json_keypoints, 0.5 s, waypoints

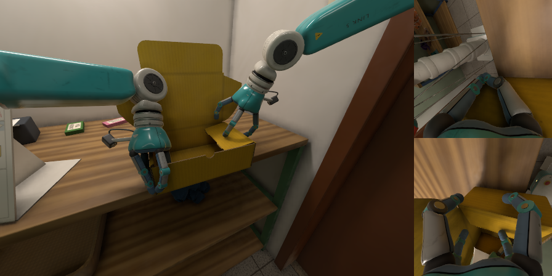R 521 -204 940, 34 29 -89, -77 64 -9, 91, tips 0 -51 123, 51 0 123, 0 53 123, -51 0 123. L 399 28 872, -51 6 -86, 73 56 -40, 17, tips 0 6 126, 1 0 126, 0 -24 118, -18 0 125. Base. Head -16 28. Camera 162 -25 1103, 85 -24 -46, -27 -96 0
{"right": {"points": [479.8, -238.8, 1047.5, 563.6, -239.6, 945.2, 478.5, -168.6, 935.4], "thumb": [0.0, -51.3, 123.3], "index": [51.2, 0.0, 123.4], "middle": [0.0, 53.4, 122.9], "ring": [-51.0, 0.0, 122.9]}, "left": {"points": [459.7, 21.5, 975.6, 412.2, 38.3, 865.1, 385.3, 17.9, 879.7], "thumb": [0.0, 6.2, 125.5], "index": [1.0, 0.0, 125.9], "middle": [0.0, -24.0, 118.3], "ring": [-17.9, 0.0, 125.3]}, "base": [0.0, 0.0, 0.000], "head": [-0.276, 0.485]}

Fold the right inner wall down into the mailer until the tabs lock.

{"right": {"points": [475.5, -238.2, 1014.7, 566.0, -235.1, 921.8, 493.3, -171.0, 905.2], "thumb": [0.0, -47.4, 123.3], "index": [42.3, 0.0, 123.3], "middle": [0.0, 44.1, 123.6], "ring": [-41.8, 0.0, 122.9]}, "left": {"points": [459.2, 20.8, 959.7, 402.8, 36.4, 854.4, 386.7, 23.9, 863.5], "thumb": [0.0, -23.6, 103.5], "index": [-36.3, 0.0, 93.9], "middle": [0.0, -18.2, 117.9], "ring": [-12.2, 0.0, 124.6]}, "base": [-0.1, 0.0, 0.000]}
